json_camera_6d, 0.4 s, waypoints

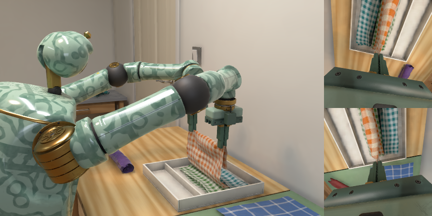R 193 116 1102, -2 97 25, 92 -8 39, 2. L 115 76 1288, 3 99 15, -92 9 -39, 2. Base. Camera 521, -1 -98 -21
{"right": {"position": [0.193, 0.116, 1.102], "rotation": [-0.396, -0.236, 0.887, 0.918, -0.082, 0.388], "gripper": 0.002}, "left": {"position": [0.115, 0.076, 1.288], "rotation": [0.398, 0.125, -0.909, -0.917, 0.085, -0.389], "gripper": 0.002}, "base": [0.000, 0.000, 0.000]}

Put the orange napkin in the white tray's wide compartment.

{"right": {"position": [0.137, 0.184, 1.092], "rotation": [-0.387, -0.227, 0.894, 0.892, 0.154, 0.425], "gripper": 0.003}, "left": {"position": [0.059, 0.144, 1.279], "rotation": [0.410, 0.118, -0.904, -0.892, -0.154, -0.425], "gripper": 0.003}, "base": [0.000, 0.000, 0.000]}
